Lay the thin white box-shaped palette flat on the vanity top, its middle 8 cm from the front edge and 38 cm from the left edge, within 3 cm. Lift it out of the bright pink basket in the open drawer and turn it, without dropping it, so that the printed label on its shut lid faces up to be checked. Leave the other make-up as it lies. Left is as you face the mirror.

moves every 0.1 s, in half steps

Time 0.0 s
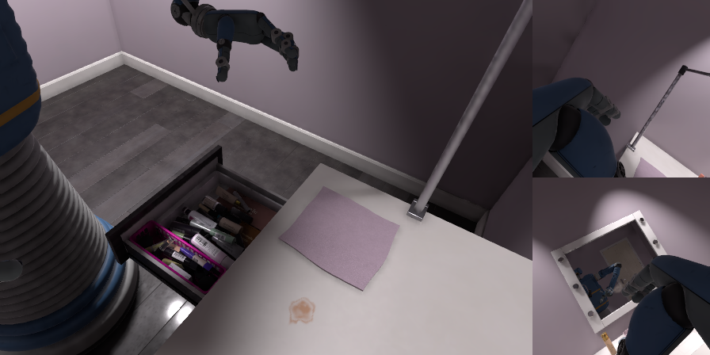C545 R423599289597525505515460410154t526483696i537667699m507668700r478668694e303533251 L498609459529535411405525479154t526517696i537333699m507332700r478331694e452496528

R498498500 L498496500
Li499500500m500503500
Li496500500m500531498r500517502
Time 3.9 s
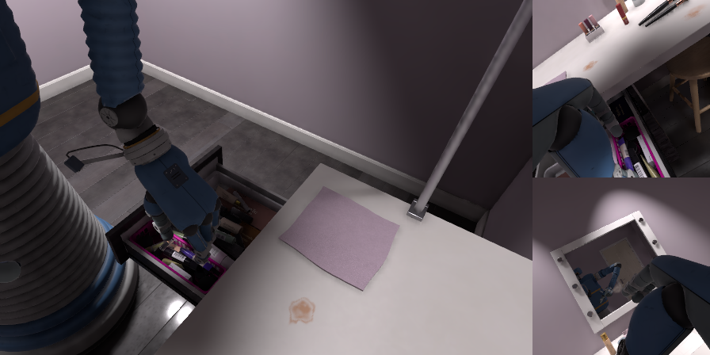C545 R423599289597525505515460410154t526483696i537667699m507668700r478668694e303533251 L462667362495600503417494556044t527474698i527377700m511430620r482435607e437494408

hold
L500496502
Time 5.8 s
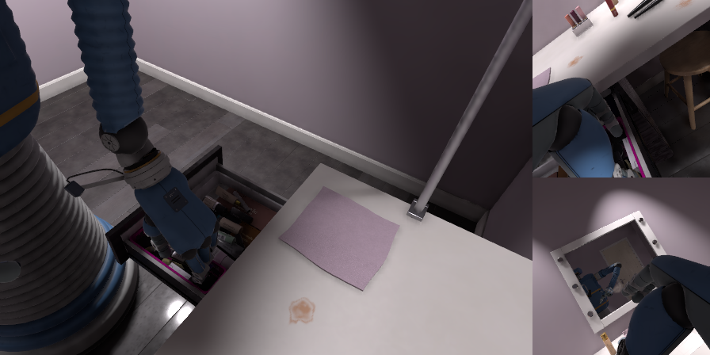C545 R423599289597525505515460410154t526483696i537667699m507668700r478668694e303533251 L460677356492600506418490556044t527474698i527377700m511430620r482435607e434502402

L500522502
L500516502
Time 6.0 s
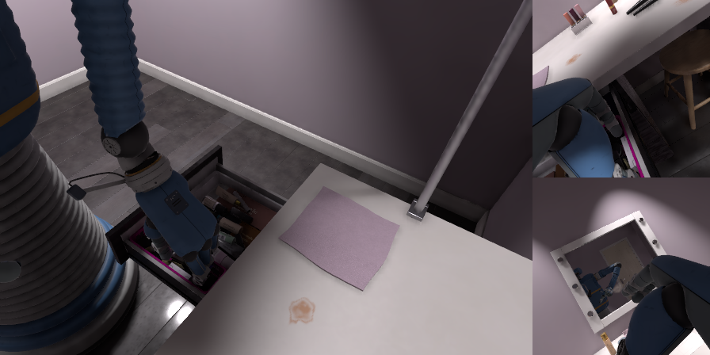C545 R423599289597525505515460410154t526483696i537667699m507668700r478668694e303533251 L461678356493600505418491556044t527474698i527377700m511430620r482435607e434504402

L500512502
L500508502
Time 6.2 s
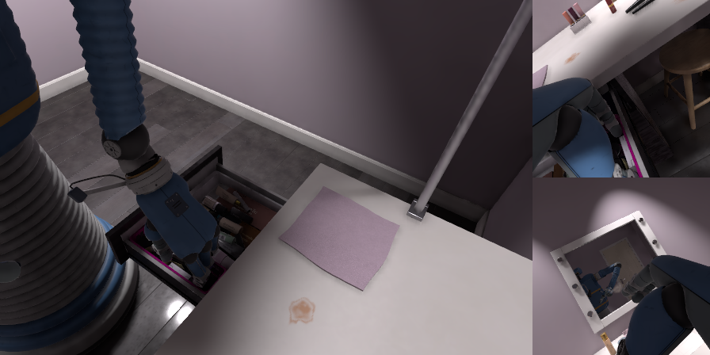C545 R423599288597525505515460410154t526483696i537667699m507668700r478668694e303533251 L461680356493600505418491556044t527474698i527377700m511430620r482435607e434506402

L498506502
L498504502
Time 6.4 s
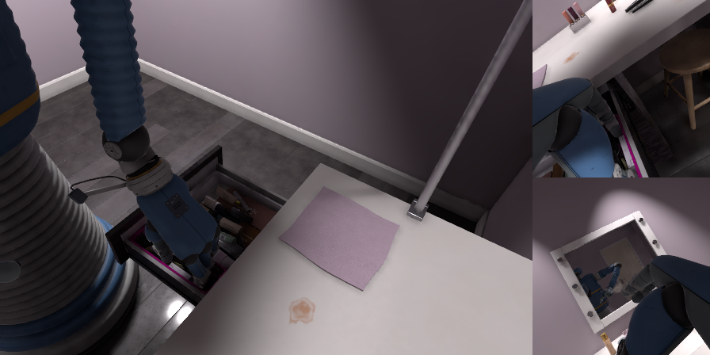C545 R423599289597525505515460410154t526483696i537667699m507668700r478668694e303533251 L461681356493600505418491556044t527474698i527377700m511430620r482435607e435506402

hold
L499502504
hold
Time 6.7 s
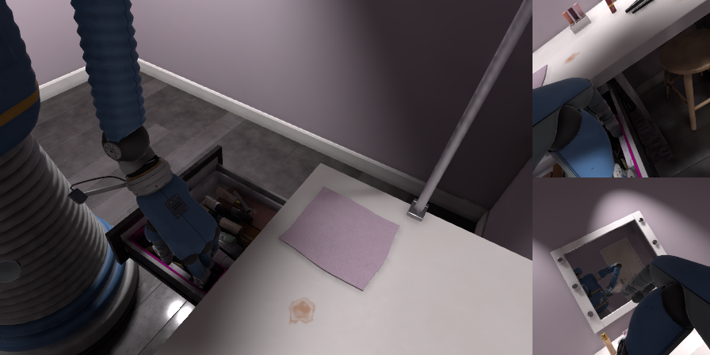C545 R423599289597525505515460410154t526483696i537667699m507668700r478668694e303533251 L461681356493600505417492556044t527474698i527378700m511430620r482435607e435507402

hold
L497498505498500498500i499499500
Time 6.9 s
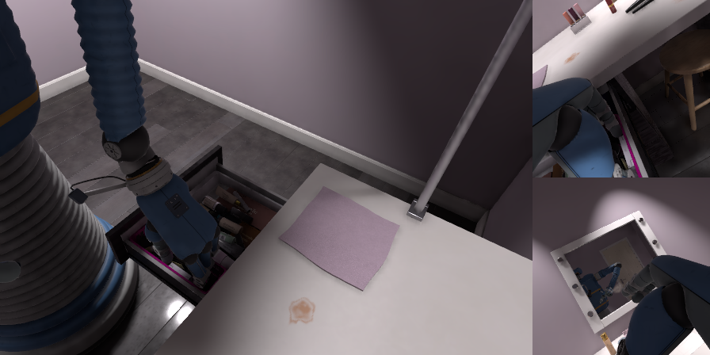C545 R423599289597525505515460410154t526483696i537667699m507668700r478668694e303533251 L461681356493600505418492556044t527474698i527378700m511430620r482435607e435507402

L496494503497500496500i499498500
L496494503497500494500
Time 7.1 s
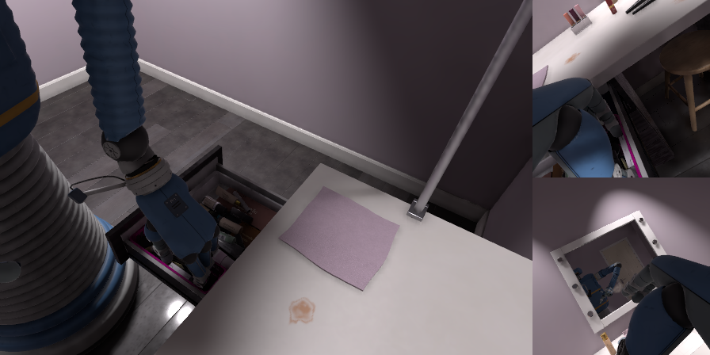C545 R423599288597525505515460410154t526483696i537667699m507668700r478668694e303533251 L461681356494600504417493556044t527474698i526377700m511430620r482435607e435507402

Li500499500
hold
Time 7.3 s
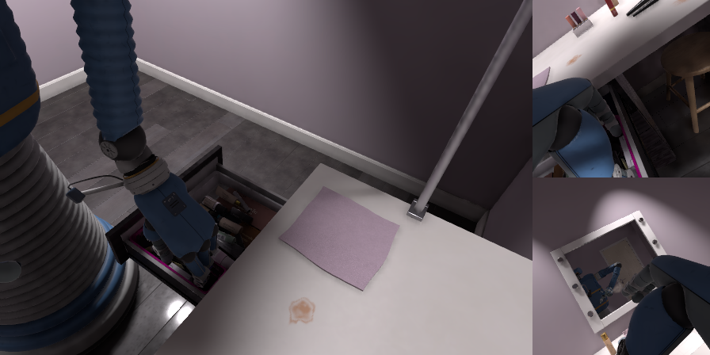C545 R423599289597525505515460410154t526483696i537667699m507668700r478668694e303533251 L461680356496600503417495556045t526473698i526376700m511430620r482435607e435507402

Li500501500
hold
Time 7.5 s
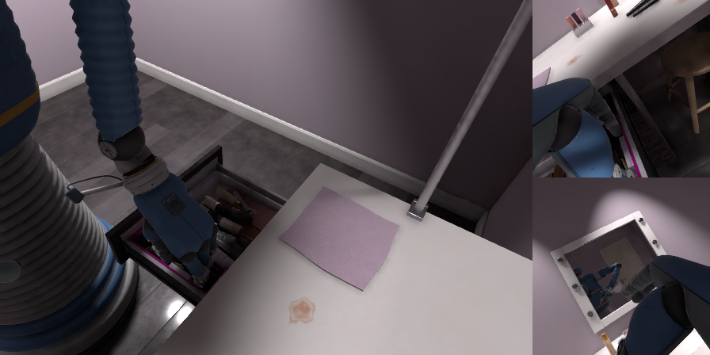C545 R423599289597525505515460410154t526483696i537667699m507668700r478668694e303533251 L461680356496600503417495556045t526473698i526376700m511430620r482435607e435507402

hold
hold
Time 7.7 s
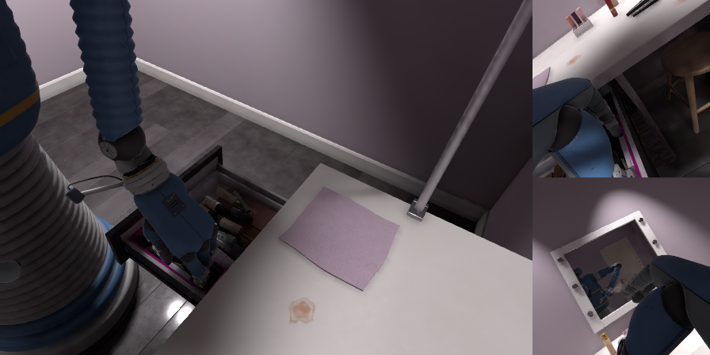C545 R423599289597525505515460410154t526483696i537667699m507668700r478668694e303533251 L461680356496600503417495556044t526473698i526376700m511430620r482435607e435507402

hold
L498496502
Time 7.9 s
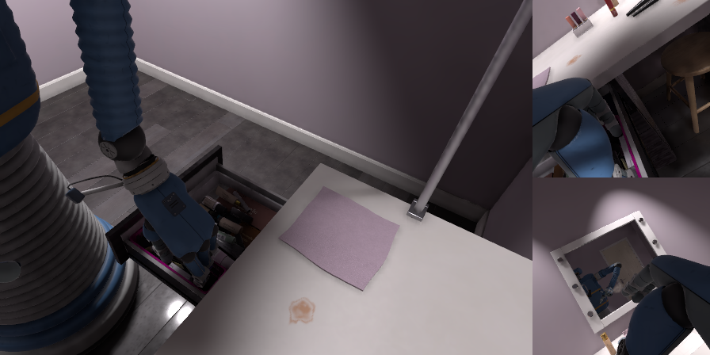C545 R423599289597525505515460410154t526483696i537667699m507668700r478668694e303533251 L461680356496600503417495556044t526473698i526376700m511430620r482435607e435507402

hold
hold
Lt500493500i500505500
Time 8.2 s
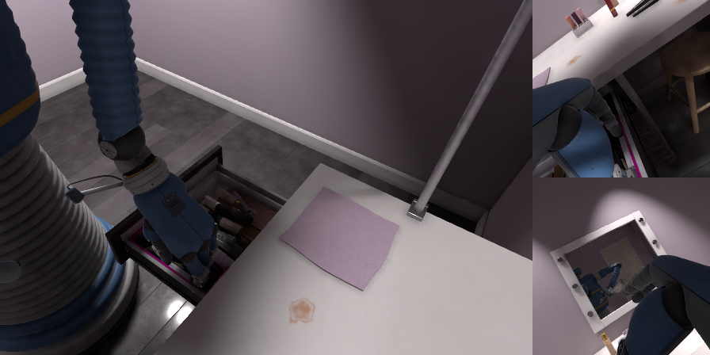C545 R423599289597525505515460410154t526483696i537667699m507668700r478668694e303533251 L461680356496600503417495556044t526473698i526376700m511430620r482435607e435507402

L498498502t500487500i501512500
Lt500493500i501512500
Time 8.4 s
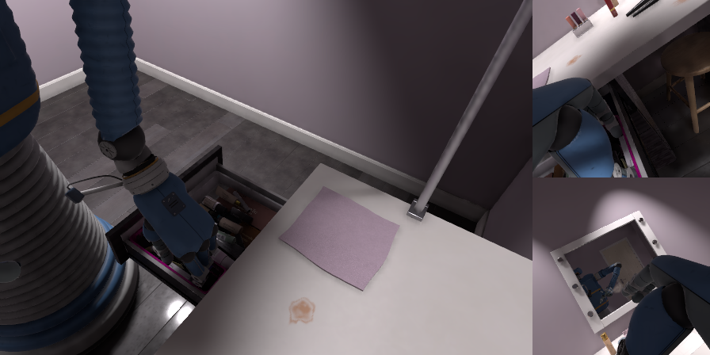C545 R423599289597525505515460410154t526483696i537667699m507668700r478668694e303533251 L461680356496600503417495556040t526471698i526379700m511430620r482435607e435507402

Lt500494500i500505500
Lt501497499r500500499
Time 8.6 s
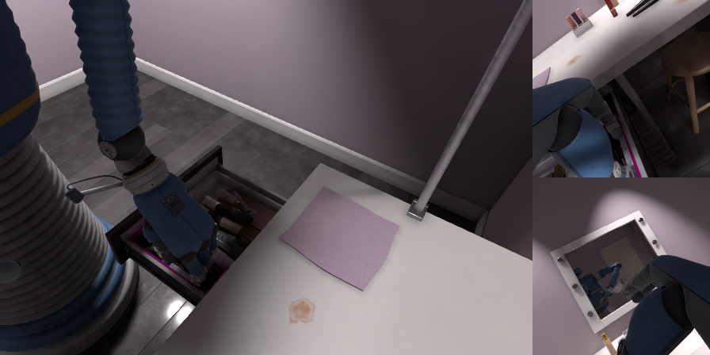C545 R423599289597525505515460410154t526483696i537667699m507668700r478668694e303533251 L461680356496600503417495556033t526466698i527384700m511430620r482435607e435507402

Lt501493499i500505499m500500497r500500496
Lt501490498i501509498m500501495r500500495
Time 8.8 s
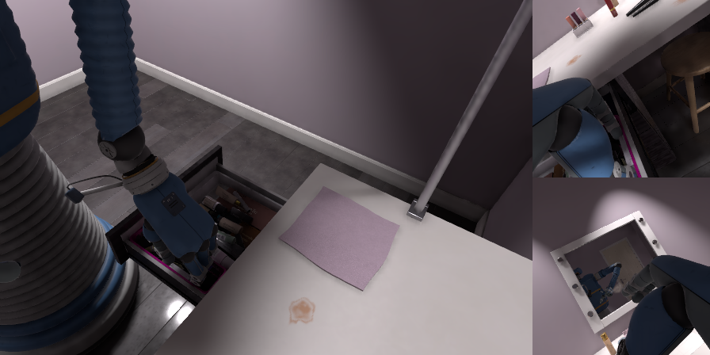C545 R423599289597525505515460410154t526483696i537667699m507668700r478668694e303533251 L460680356496600503417495556033t526466698i527383700m511430619r482435606e435507402

Lt501490498m500501495r500500495
Lt501489498i501510498m500500495r500500495
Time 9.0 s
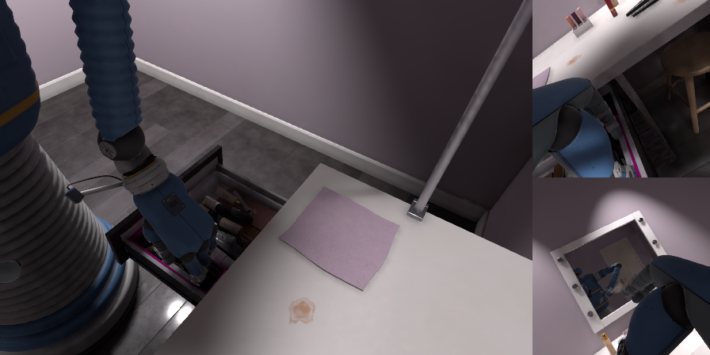C545 R423599289597525505515460410154t526483696i537667699m507668700r478668694e303533251 L460680356496600503417495556031t526465698i527384700m511431615r482435602e435507402

Lm500500495r500500495
Lm500500495r500499495
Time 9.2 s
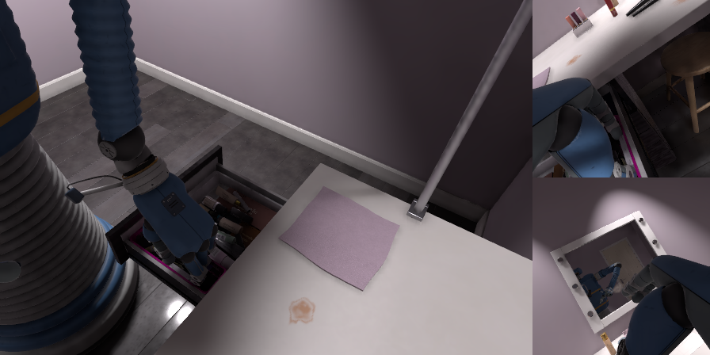C545 R423599289597525505515460410154t526483696i537667699m507668700r478668694e303533251 L460680356496600503417495556031t526465698i527384699m511430612r482435599e435507402

Lm500500495r500499496
Lm500500495r500499496
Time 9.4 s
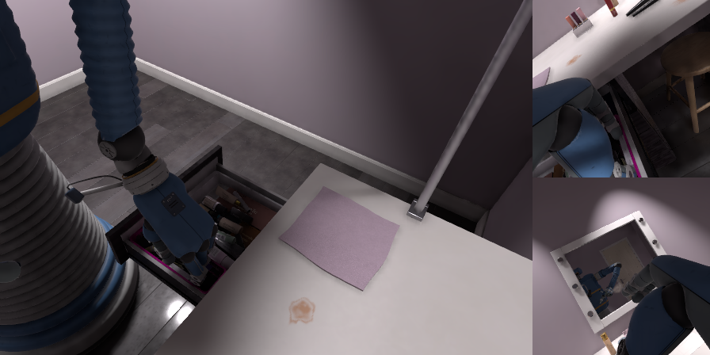C545 R423599289597525505515460410154t526483696i537667699m507668700r478668694e303533251 L460680356496600503417495556031t526465698i527384699m511431609r482434596e435507402

Lm500500495r500499496
Lm500500495r500499496
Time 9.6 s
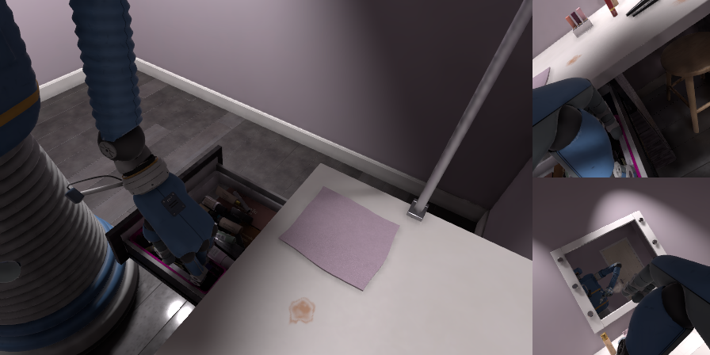C545 R423599289597525505515460410154t526483696i537667699m507668700r478668694e303533251 L460680356496600503417495556031t526465698i527384699m511431607r482434594e435507402

hold
Lm500498497r500498498
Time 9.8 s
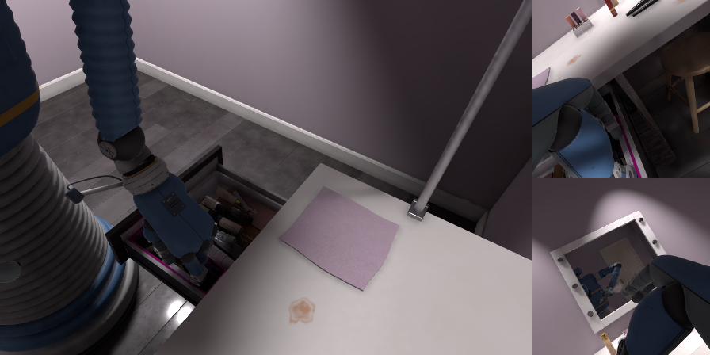C545 R423599289597525505515460410154t526483696i537667699m507668700r478668694e303533251 L460680356496600503417495556031t526465698i527384699m511431603r482433591e435507402

L498494502
L498492502
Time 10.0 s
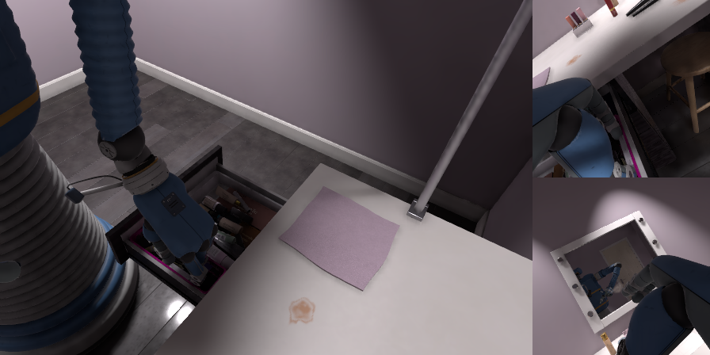C545 R423599289597525505515460410154t526483696i537667699m507668700r478668694e303533251 L460680356496600503417495556032t526465698i527384699m511429602r482432591e435507402

L498490502498500498500
L498488502495500497500
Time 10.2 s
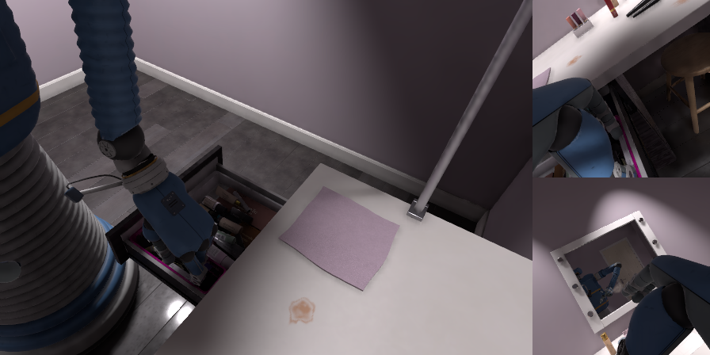C545 R423599289597525505515460410154t526483696i537667699m507668700r478668694e303533251 L460680356496600503417495556032t526465698i527384699m511429601r482432590e435506402

L500488502495500493500
L500486502495498493500
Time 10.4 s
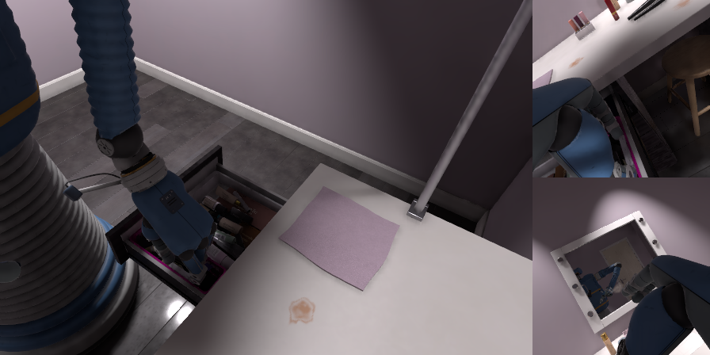C545 R423599289597525505515460410154t526483696i537667699m507668700r478668694e303533251 L460679356497600502417497556032t526465698i527384699m511429601r482432590e435506403

L500488502495500493500
L500488502495500495500
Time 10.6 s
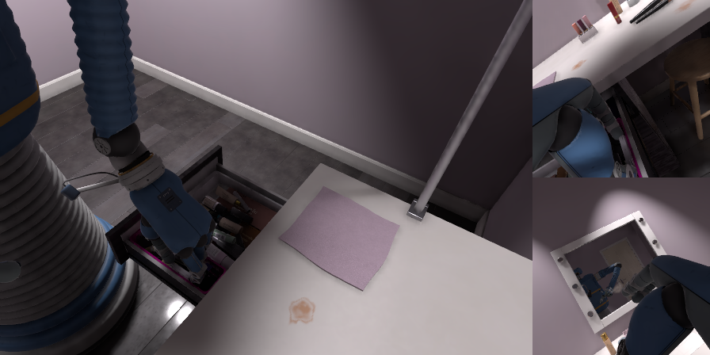C545 R423599289597525505515460410154t526483696i537667699m507668700r478668694e303533251 L461678355500600500417500556032t526465698i527384699m511429601r482432590e435506402

L502490502497500494500
L500492502
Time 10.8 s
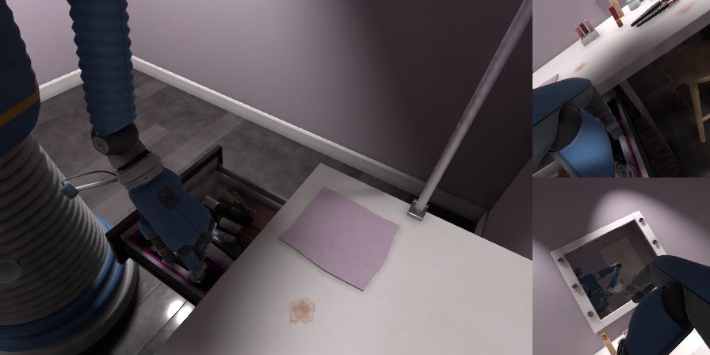C545 R423599288597525505515460410154t526483696i537667699m507668700r478668694e303533251 L461677355502600499417503556032t526465698i527384699m511429601r482432590e436506403

L502492500
L502490500
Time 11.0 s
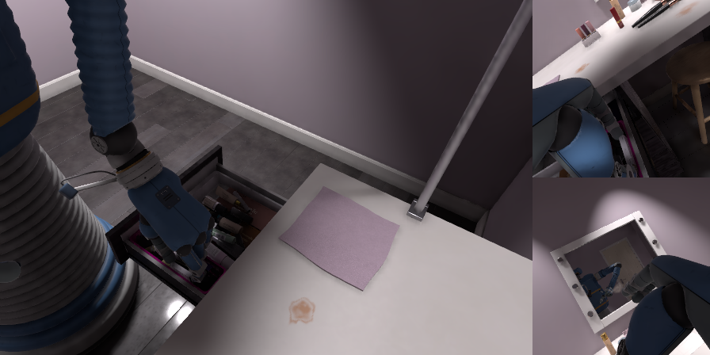C545 R423599288597525505515460410154t526483696i537667699m507668700r478668694e303533251 L461677355503600499417503556032t526465698i527384699m511429601r482432590e435506402

L504488499
L502486502
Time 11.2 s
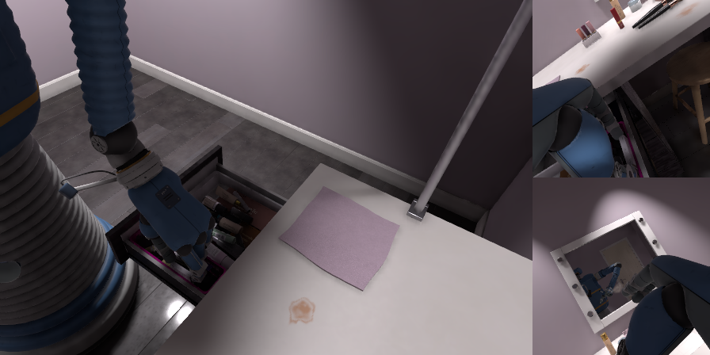C545 R423599288597525505515460410154t526483696i537667699m507668700r478668694e303533251 L461676355503600499417503556032t526465698i527384699m511429601r482432590e435505402

L502486502
L500484502498500500500
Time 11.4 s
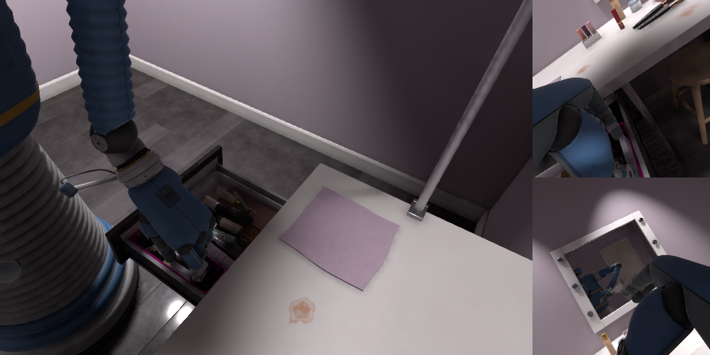C545 R423599289597525505515460410154t526483696i537667699m507668700r478668694e303533251 L462675355503600499417503556032t526465698i527384699m511429601r482432590e435504402

L500480502
L500476502
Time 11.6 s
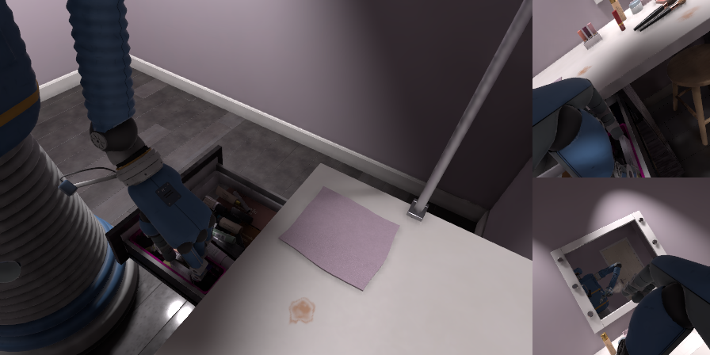C545 R423599289597525505515460410154t526483696i537667699m507668700r478668694e303533251 L462674355503600498417503556032t526465698i527384699m511429601r482432590e435503403

L502470500500500502500
L502464500
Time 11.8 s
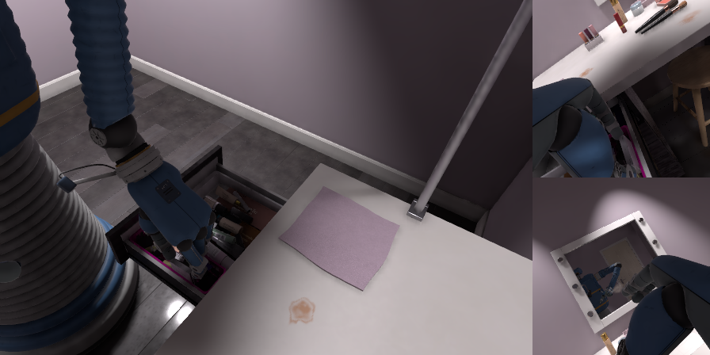C545 R423599289597525505515460410154t526483696i537667699m507668700r478668694e303533251 L462672355503600498417504556032t526465698i527384699m511429601r482432590e435501403

L502458500503500504500
L500460502
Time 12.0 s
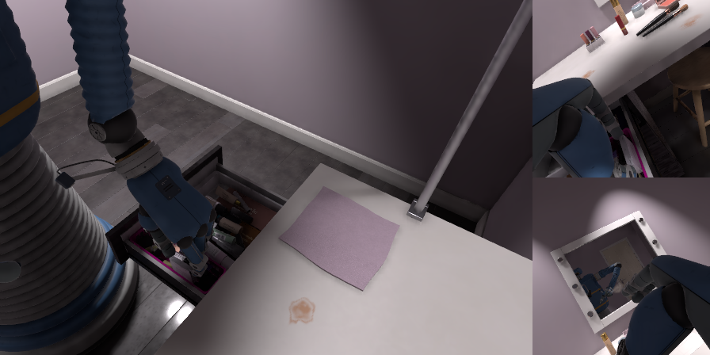C545 R423599289597525505515460410154t526483696i537667699m507668700r478668694e303533251 L462670354502600498417503556032t526465698i527384699m511429601r482432590e434498404

L500472502
L501484504502500502500
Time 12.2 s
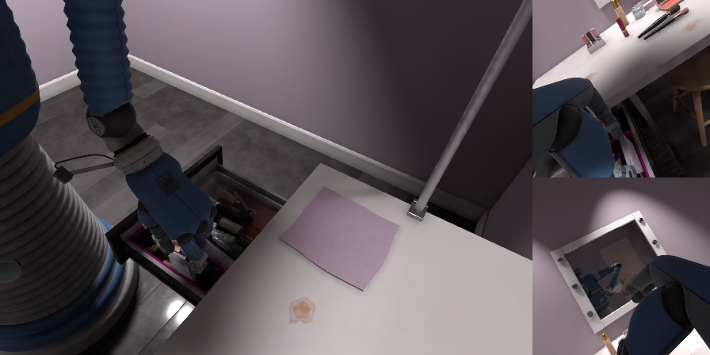C545 R423599289597525505515460410154t526483696i537667699m507668700r478668694e303533251 L462666354501600499417502556032t526465698i527384699m511429601r482432590e434495404

hold
hold
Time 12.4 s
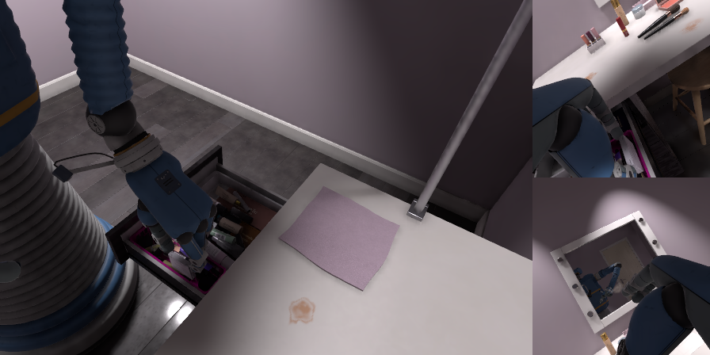C545 R423599289597525505515460410154t526483696i537667699m507668700r478668694e303533251 L462665355501600500417501556032t526465698i527384699m511429601r482432590e433494404

hold
L498484502493496497500
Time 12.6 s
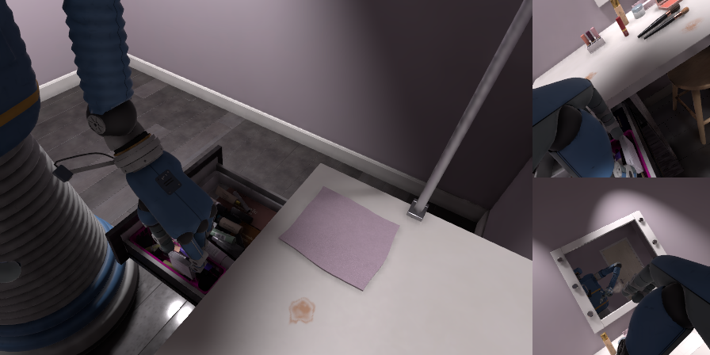C545 R423599288597525505515460410154t526483696i537667699m507668700r478668694e303533251 L462665355500600500417500556032t526465698i527384699m511429601r482432590e433494404

L499470504487490496500
L501452506481482495500
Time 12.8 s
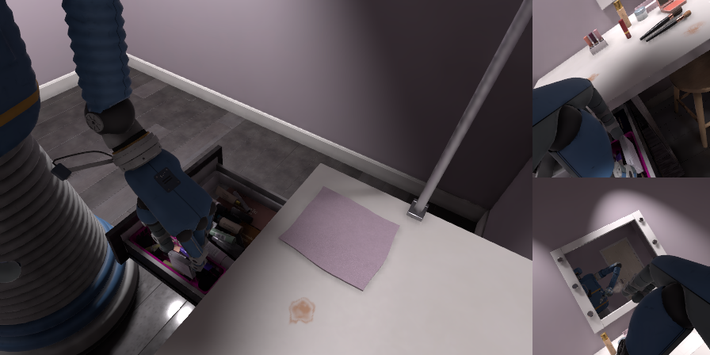C545 R423599288597525505515460410154t526483696i537667699m507668700r478668694e303533251 L462664354502600497416503554032t526465698i527384699m511429601r482432590e434493405

L505440507475476494500
L508434509471472495500e531486542
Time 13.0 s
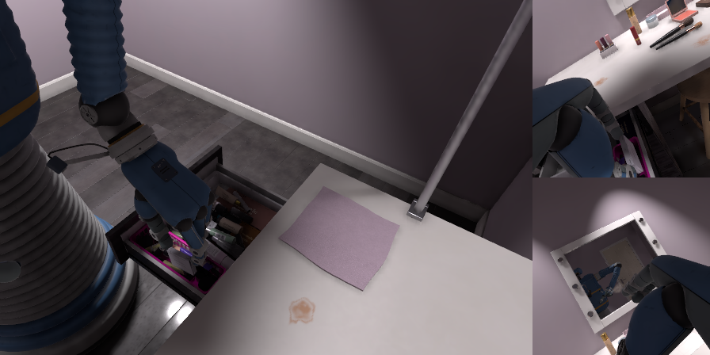C545 R423599289597525505515460410154t526483696i537667699m507668700r478668694e303533251 L463659354504599491413508548032t526465698i527384699m511429601r482432590e435491408

L511434506468468493500e536492545
L517438505467468493500e535504541
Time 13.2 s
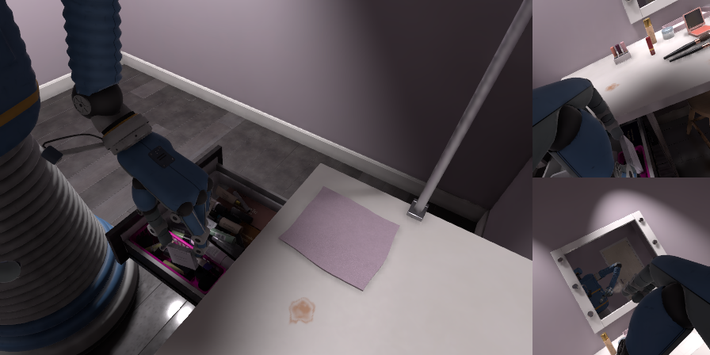C545 R423599289597525505515460410154t526483696i537667699m507668700r478668694e303533251 L463653354508598482409515539032t526465698i527384699m511429601r482432590e438490411

L521444503465468495500
L524450500465468495500
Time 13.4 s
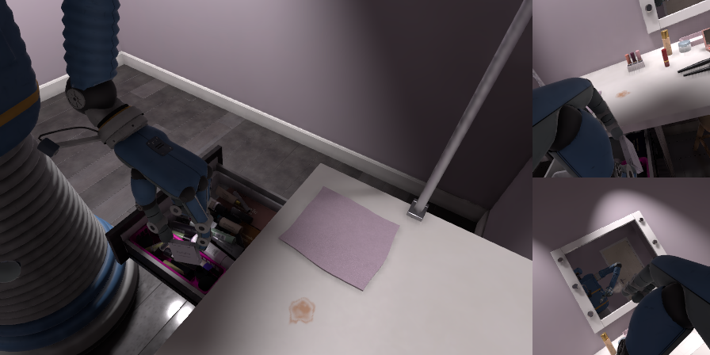C545 R423599289597525505515460410154t526483696i537667699m507668700r478668694e303533251 L465648354512596473406520528032t526465698i527384699m511429601r482432590e441490415

L528456500465468495500
L530464497465466494500
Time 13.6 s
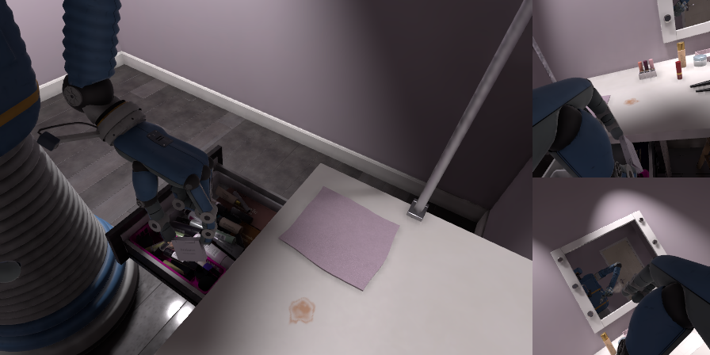C545 R423599289597525505515460410154t526483696i537667699m507668700r478668694e303533251 L468644353517592465404524517032t526465698i527384699m511429601r482432590e443491417

L532470497463468494500
L534476495463468494500
